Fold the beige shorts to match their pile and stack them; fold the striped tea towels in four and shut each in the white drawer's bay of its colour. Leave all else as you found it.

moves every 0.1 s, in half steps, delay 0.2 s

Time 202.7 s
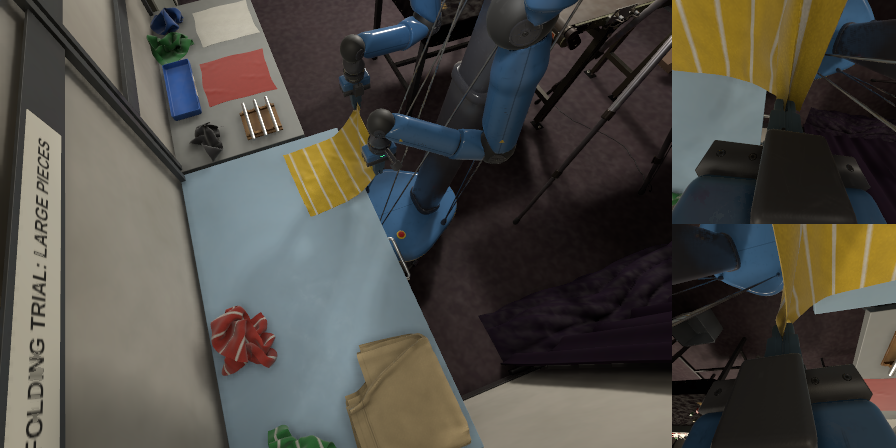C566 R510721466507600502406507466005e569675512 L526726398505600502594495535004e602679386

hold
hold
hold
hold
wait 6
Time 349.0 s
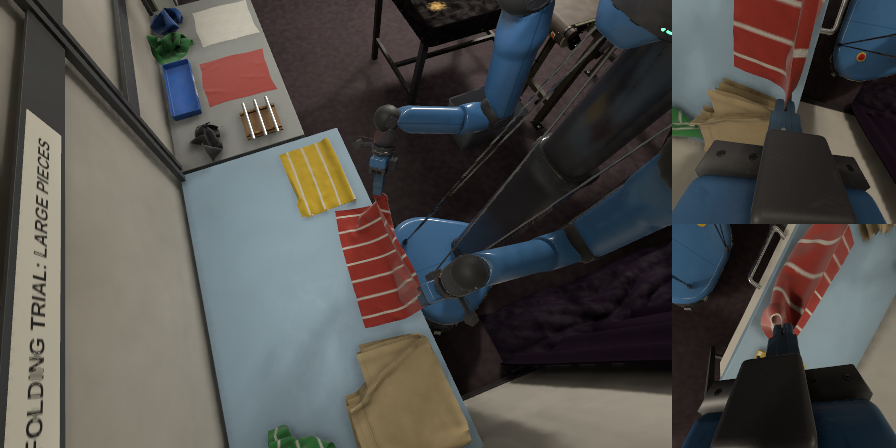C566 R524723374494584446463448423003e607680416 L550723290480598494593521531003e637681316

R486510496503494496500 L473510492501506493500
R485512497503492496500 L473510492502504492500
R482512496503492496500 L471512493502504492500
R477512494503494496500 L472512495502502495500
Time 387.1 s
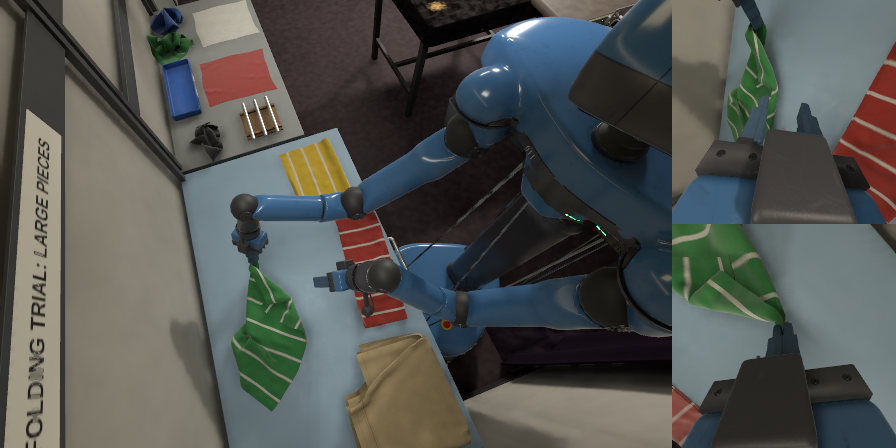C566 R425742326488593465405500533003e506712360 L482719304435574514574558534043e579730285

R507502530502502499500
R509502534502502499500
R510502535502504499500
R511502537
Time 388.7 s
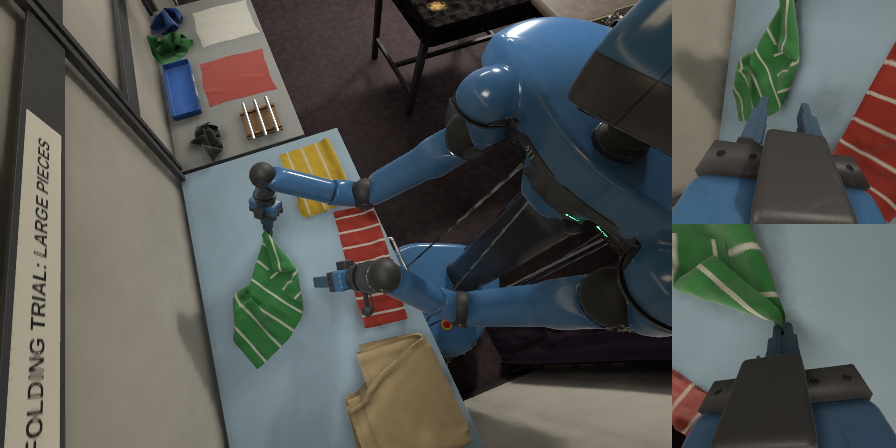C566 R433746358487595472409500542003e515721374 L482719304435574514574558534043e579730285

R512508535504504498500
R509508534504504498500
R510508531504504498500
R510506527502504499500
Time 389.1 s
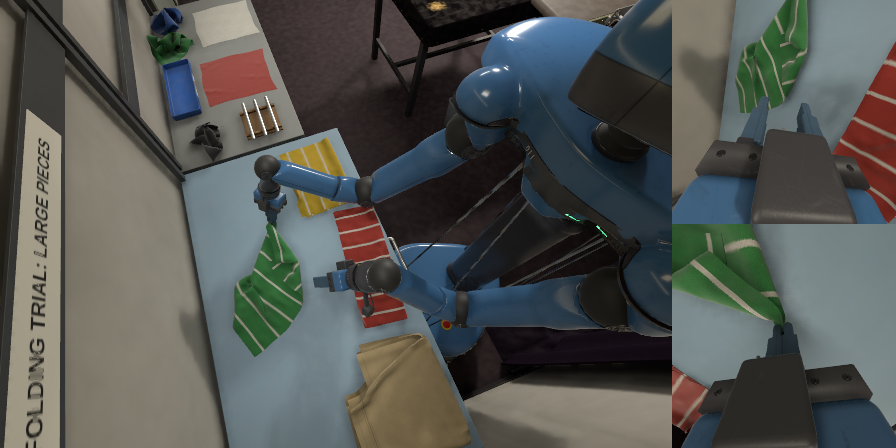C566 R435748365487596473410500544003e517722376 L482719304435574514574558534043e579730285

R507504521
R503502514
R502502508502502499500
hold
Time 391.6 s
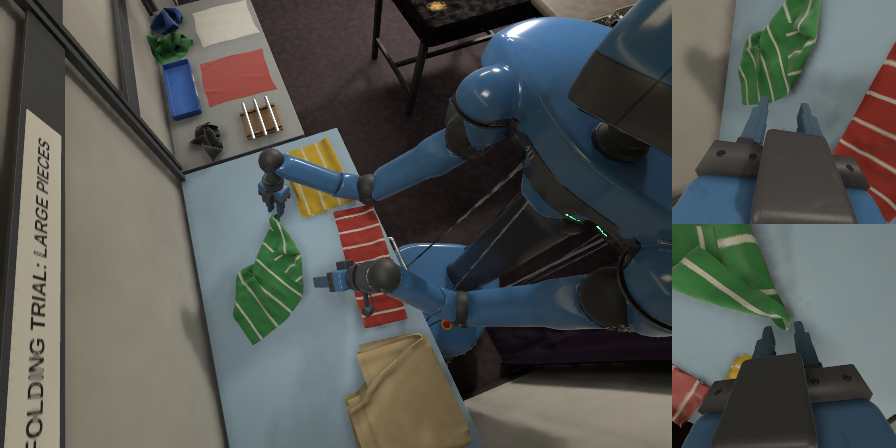C566 R437749372487596476412500547030e518723379 L482719304435574514574558534043e579730285

R501480506490500507505 L497500481505494497500
R501474506488500507500 L494500472506492494500
R503468505486500508500 L493502465506492494500
R502466504482498510500 L492502461508492493500
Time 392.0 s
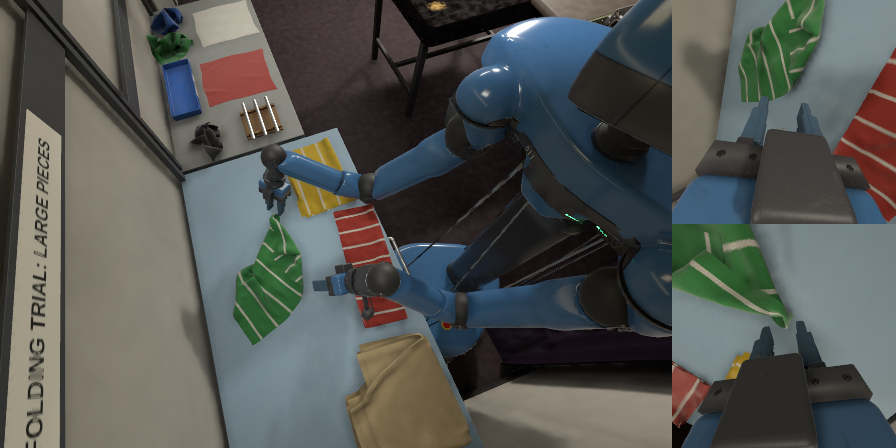C566 R437746373484594471412499547035e519724380 L482719301435575514573556538043e578729284

R501464502481498510503 L492502456508490493497
R502466499481500510500 L492502452508488493500
R504470498482500510500 L492504452510488493500
R504472495484498509500 L493504449510488493500
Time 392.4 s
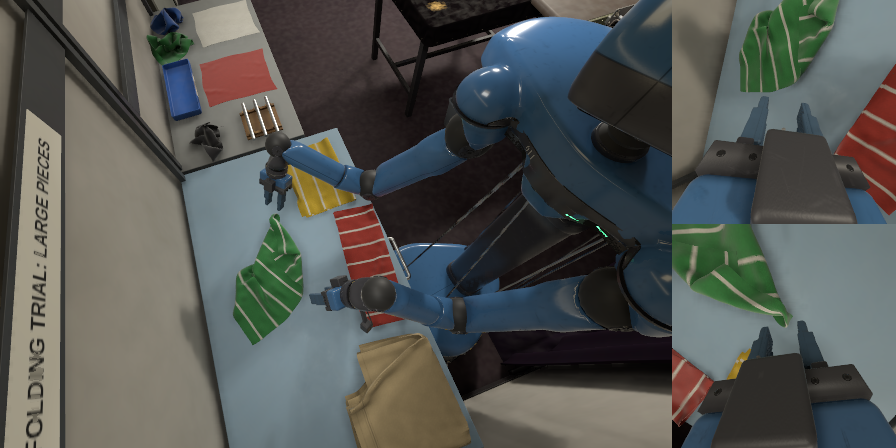C566 R438739374478589459411499546038e520724384 L480720292438577514573550546043e576728280

R505470493484498509503 L492502447508488493500
R508472485486498508500 L492502447507488492500
R510472481488498507500 L492504447509488491500
R513472477488498504500 L492504447507488492500
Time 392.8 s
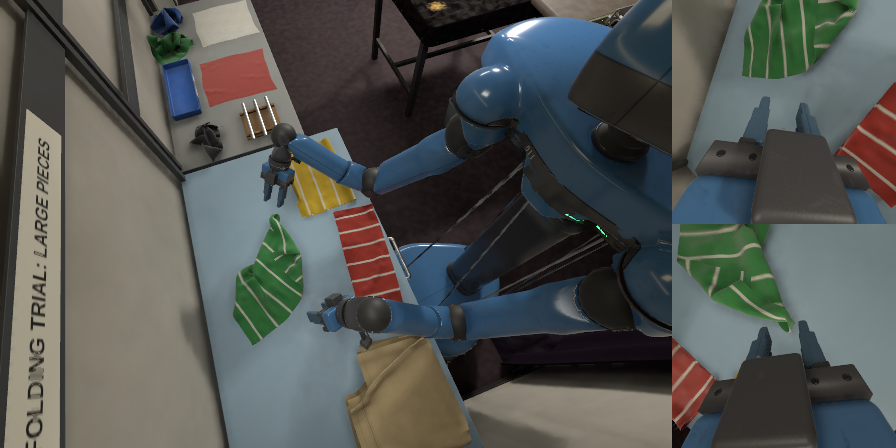C566 R439732373473581448411499546041e522725386 L478721281441579514571543556040e573727275

R514474472490498503503 L492504447507488492500
R518474465491498505500 L491504446507490492500
R518474463491496505500 L493502445507490492500
R520474457493496504500 L493504445507488492500
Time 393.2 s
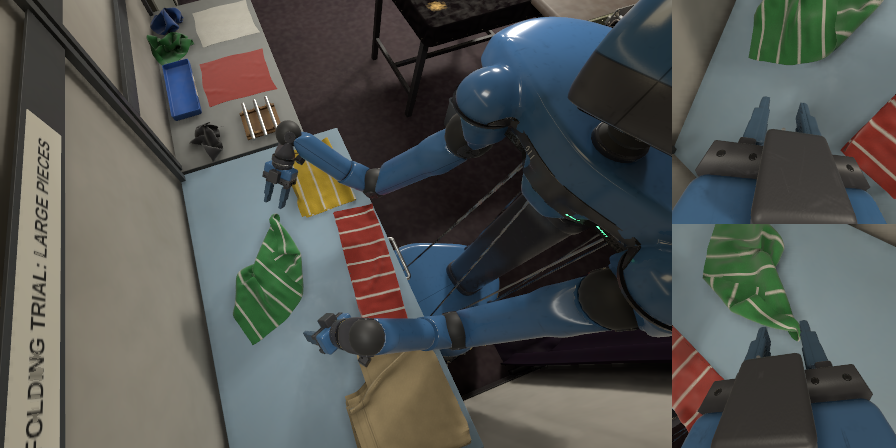C566 R441726368470575441411500545044e524726386 L476722269445582514568534565040e570724270

R522476452495496503500 L493504445505488493500
R524478448494496501500 L493504445505488493500
R525478445494496501504 L493504445506488490500
R527478440496496502500 L492504443506490490500
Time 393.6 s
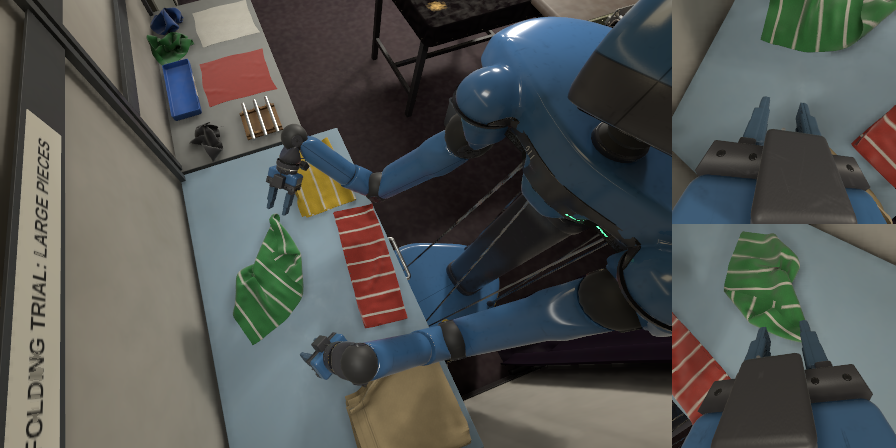C566 R446721359470571437410499543044e526728383 L475723257449585514564527572040e567721264

R528480435496496502505 L492504443505490493500
R531482431496496502500 L494506442505488493500
R532482428496494500500 L494504442504488491500
R534484425496494500500 L494504442504490491500
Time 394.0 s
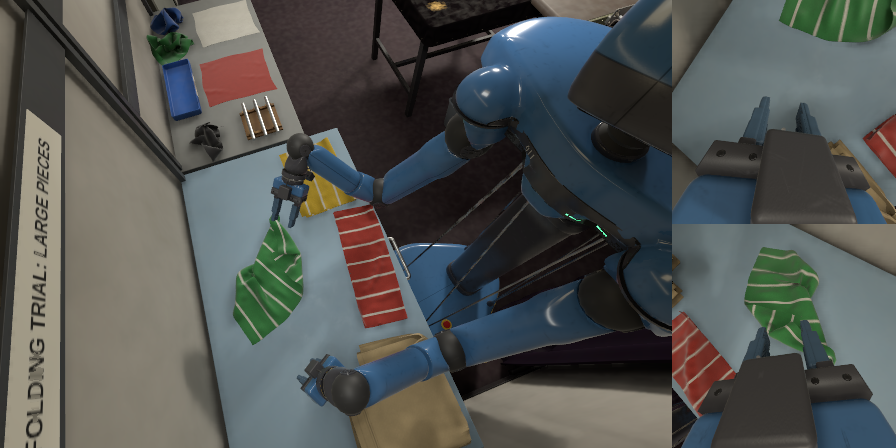C566 R453716343471569433408500540049e529730376 L473724243454588514559518579040e563715256

R535486422496496502500 L494504442507490492500
R536488419495496503500 L494506442507488492500
R537488416 L494506442505488493500
R535490417496496502500 L494504447503490494500
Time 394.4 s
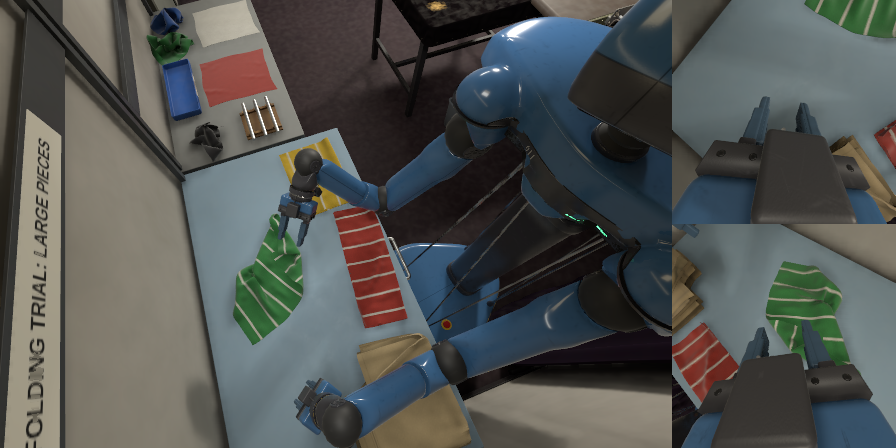C566 R460713329472567431407500537049e531731371 L472725231459590515554511584040e560711250

R533494423494496501500 L493502449503492494500
R530496429494496501500 L496504454503492494500
R527496436 L497504461503492494500
R525496445496498502500 L496502468503494496500
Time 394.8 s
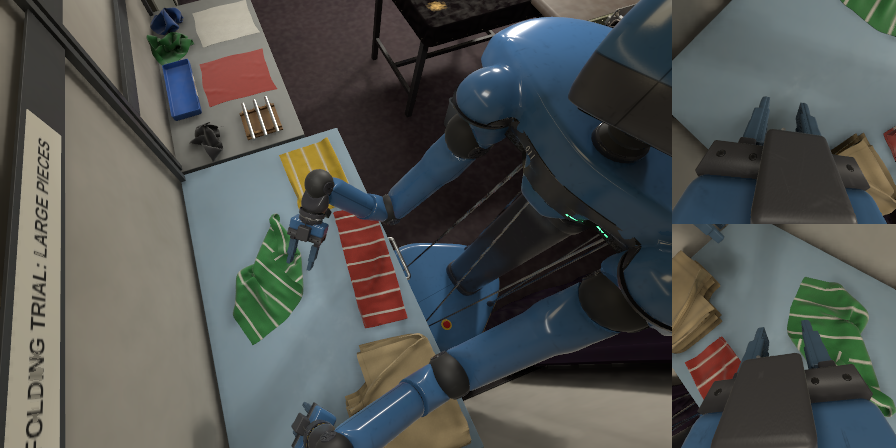C566 R468711310473564428406500535049e535733365 L470727219463592515548505588040e557704244

R520496457496498502500 L497500474503494496500
R513498470 L499502482
R507500483 L499500489
R503500494498500501500 L500500496
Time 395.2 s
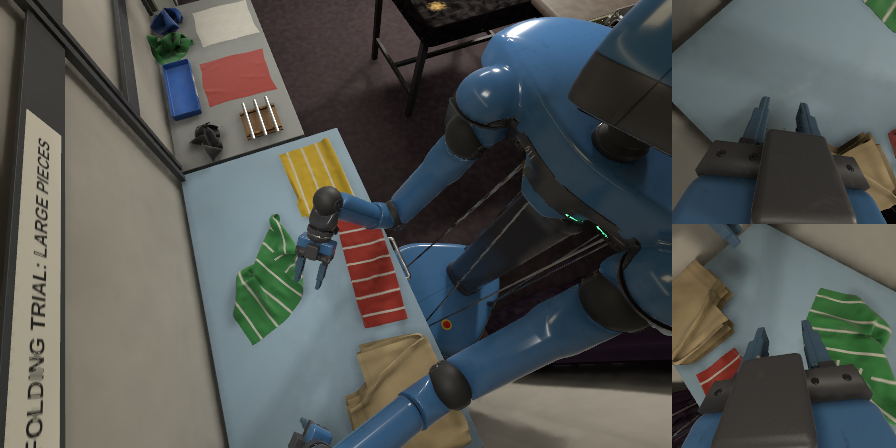C566 R473710298474562426406499533049e538734360 L470728211466593516543500590040e556699239

hold
hold
hold
B500499499
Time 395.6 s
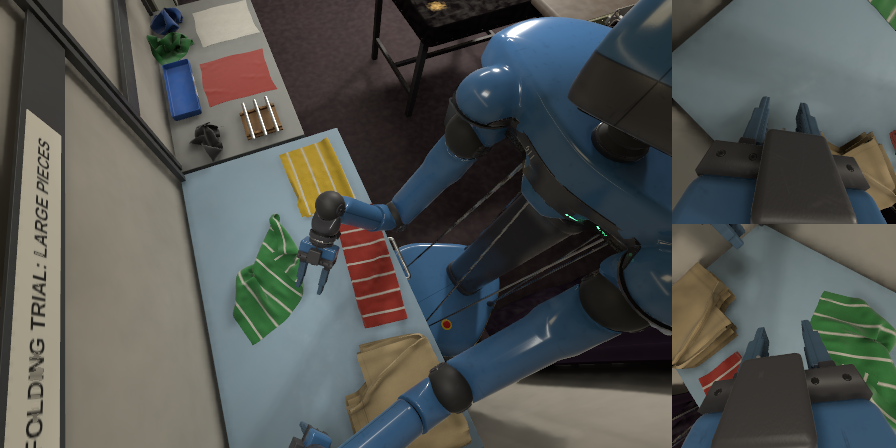C566 R474710296473561426406499533049e539734359 L470728210466593516543500590040e555698239

B500494491
B501484477
B501472461
B501462448
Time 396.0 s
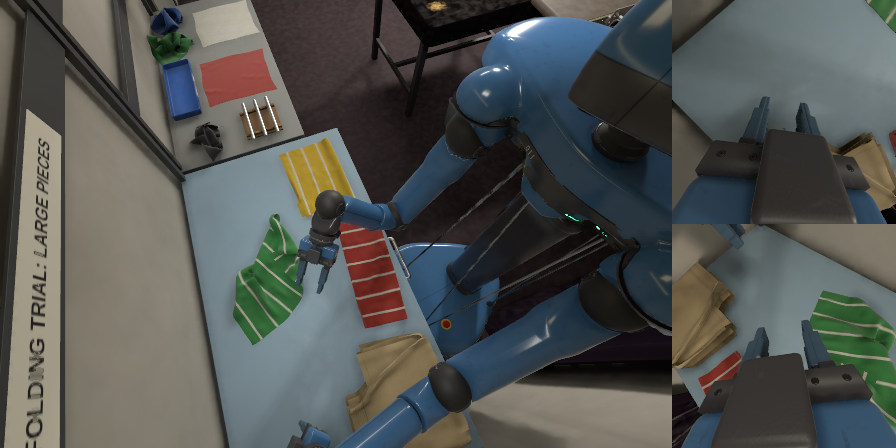C566 R473710298472561426406499534049e539734361 L468728212466593516544500590040e554698240

B501455439
B500452434
B500453434
B500457439
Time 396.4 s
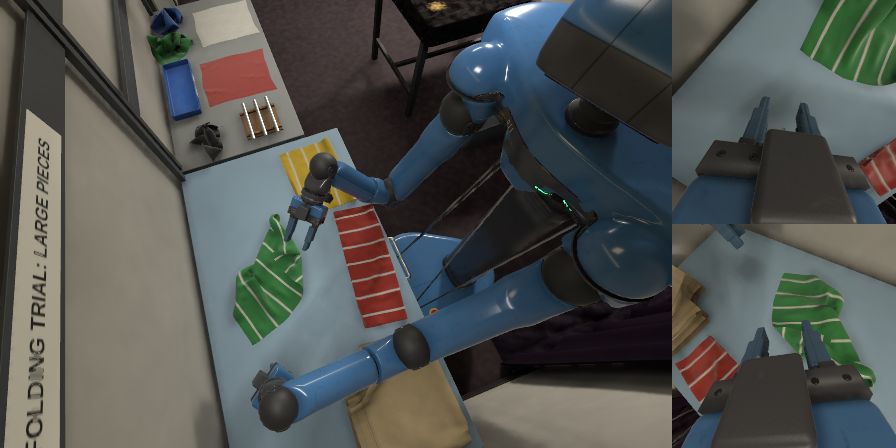C566 R462711334462561431412499548049e537734386 L443728250469593521557500582040e533698264

B500463447
B500472459
B501483474
B501493489
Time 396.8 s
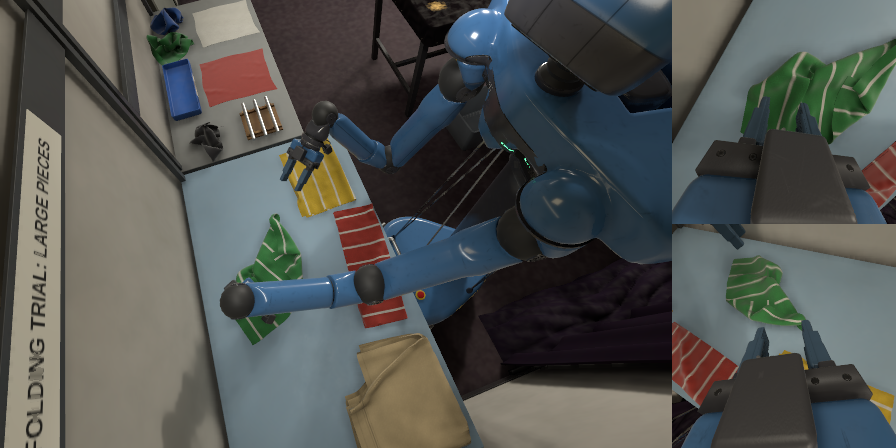C566 R456710381450561439423500564049e539734418 L422728301474593526571500570040e513698298

hold
hold
hold
hold
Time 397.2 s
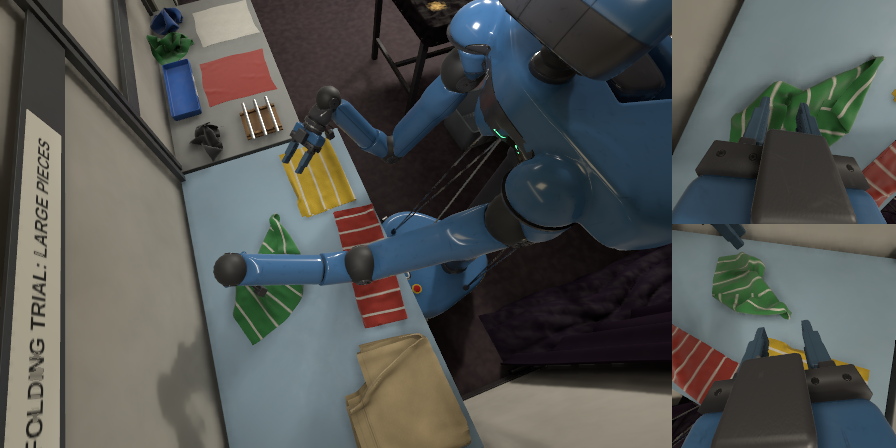C566 R456710391447561442426499567049e541734425 L419728314475593528574500567040e509698307

L500498504
L503500494
L506500481499500498500
L508500468496502497500
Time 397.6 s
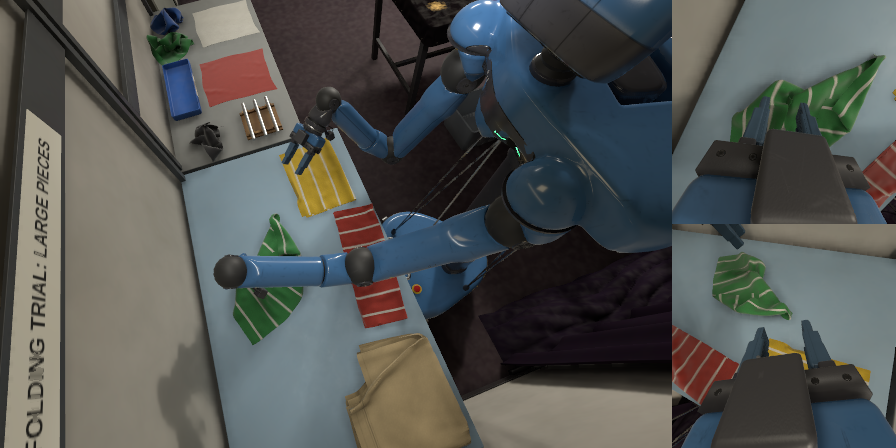C566 R456710392447561442426499567049e541734425 L419728314475593528574500567040e509698307

L512502459496504497500
L515504451495504496500
L514506447493504495500
L515508444493504495500
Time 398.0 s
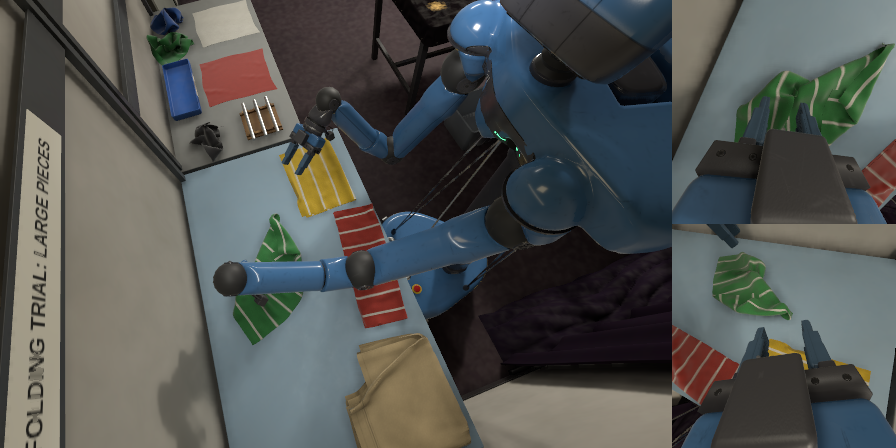C566 R456710391447561442426499567049e541734425 L421728308477594526575500566040e509698304

L516512446493504495500
L514514447493504495500
L514516449494504494500
L513518452494502494500
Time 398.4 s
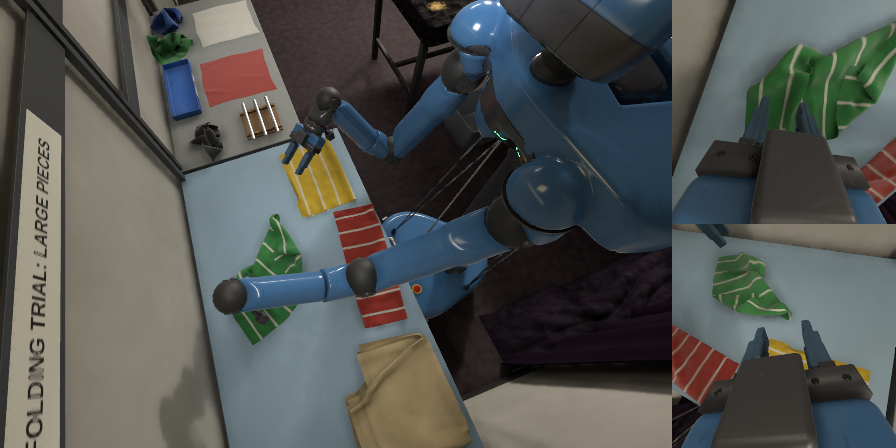C566 R456710391447561442426499567049e541734425 L424730296481596522578501563040e510697300

L512520455493502495503
L512520455494504497500
L511522458496502497500
L509526459
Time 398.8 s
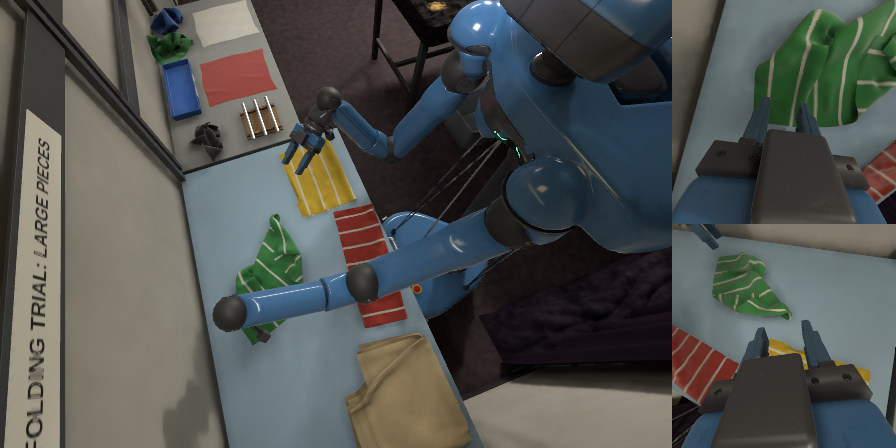C566 R456710391447561442426499567049e541734425 L427734285486597518579500561040e510696295

L509528459499500498500
L508534464
L506540469
L503540480
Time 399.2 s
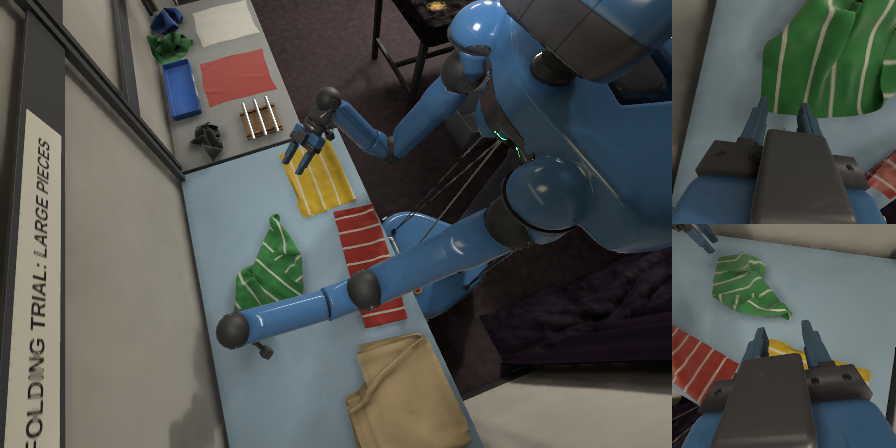C566 R456710391447561442426499567049e541734425 L429740275488598517580500560043e511695291

L501536493
L499530498
L499526503
L499518503
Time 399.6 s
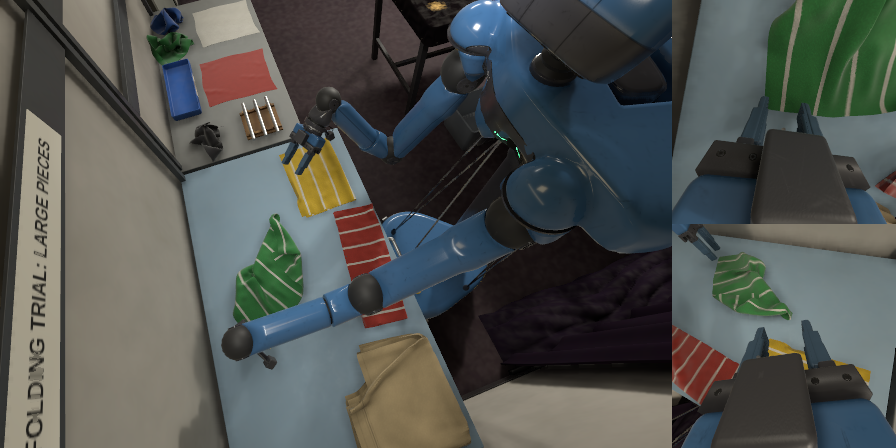C566 R456710391447561442426499567049e541734425 L430749271488598517580499560043e512695289

L499512503
hold
hold
hold
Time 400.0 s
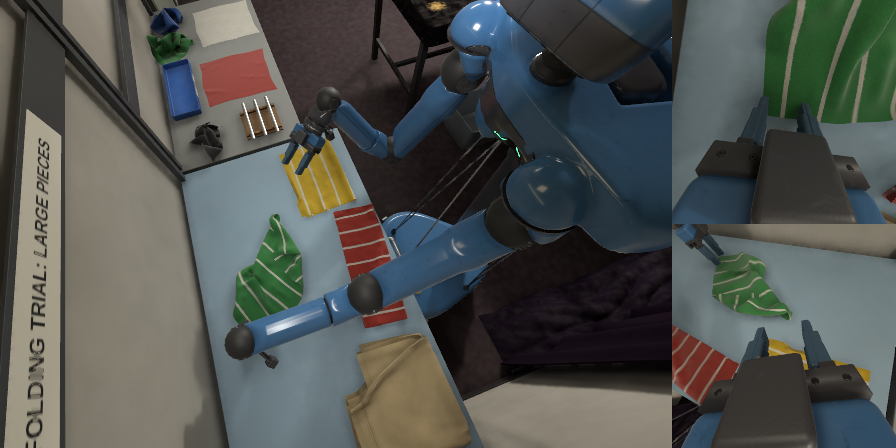C566 R456710391447561442426499567049e541734425 L430754271488598517580500560043e512695289

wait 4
L499500498
hold
L501498497
hold
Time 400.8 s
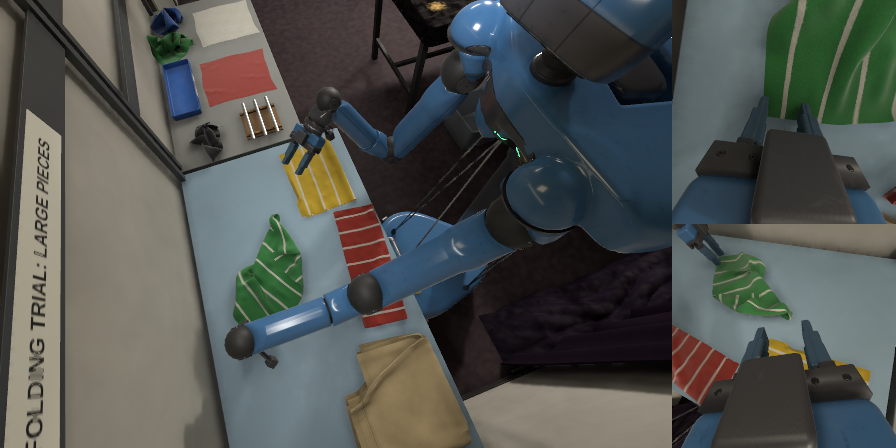C566 R456710391447561442426499567049e541734425 L430754271488598517580500560043e512695289

hold
L501500502
L499504503
L498506501
L500504500
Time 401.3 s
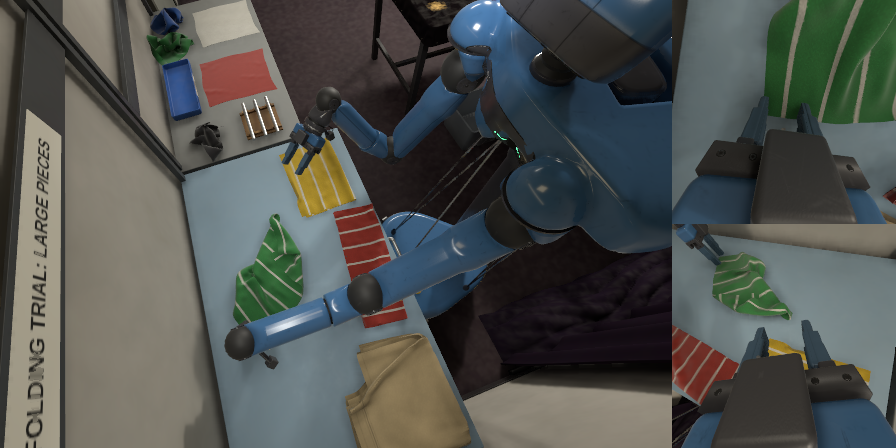C566 R456710391447561442426499567049e541734425 L430754271488598517580500560043e512695289

L500504500498500501495
L497504499
L496504500500500500490
L497502499
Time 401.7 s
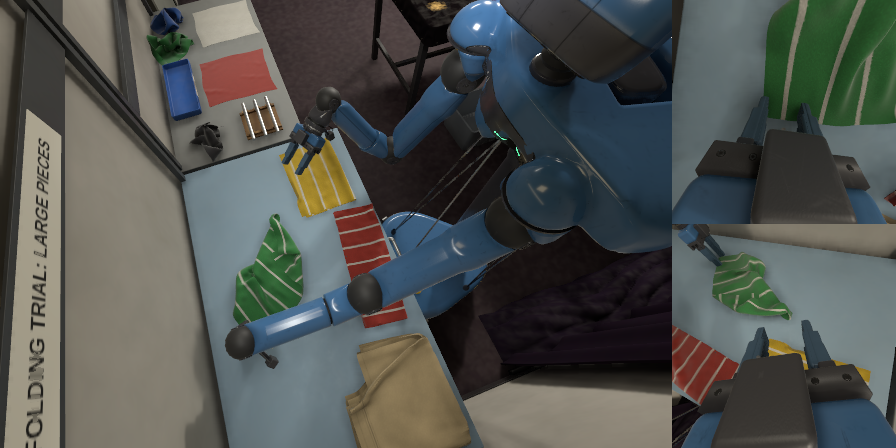C566 R456710391447561442426499567049e541734425 L430755271488598516580500560043e512695289

L497504499501500502490
L496506497
L496506497500500500496
L496506497
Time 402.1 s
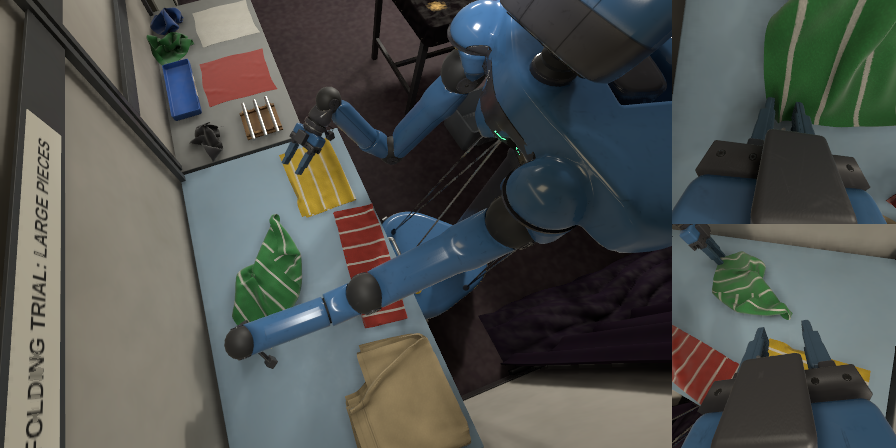C566 R456710391447561442426499567049e541734425 L429755271487598516580500560026e511694289

L496506497500500500494
L496508497
L498508496500500500495
L498506496
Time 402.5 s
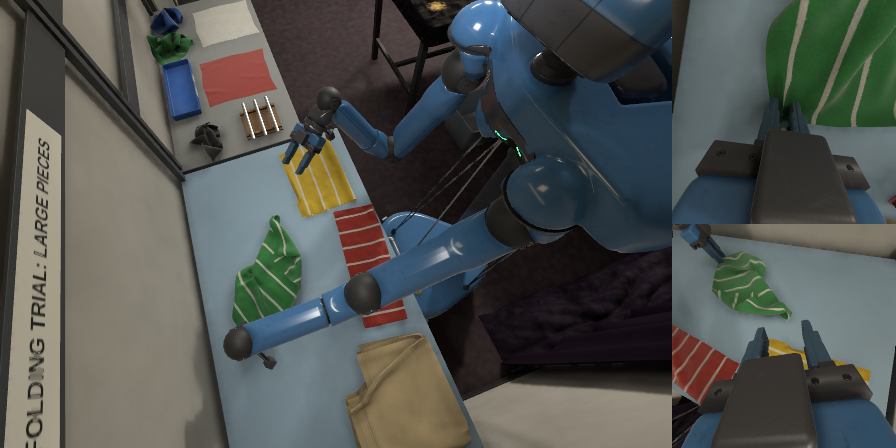C566 R456710392447561442426499567049e541734425 L428755271487598516580500560017e510691289

L498508496
L495508496
hold
L498508496
